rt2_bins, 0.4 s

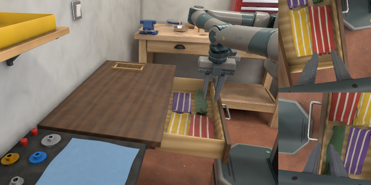R 360 56 847, 6 4 -100, 100 -1 6, 23. L 429 332 908, 0 -12 -99, -100 1 0, 35. Base. Camera 541 1190 1333, 19 -88 -45, -98 -21 1

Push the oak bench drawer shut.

0 101 154 115 123 120 128 210 126 139 130 128 128 128 186 128 128 128
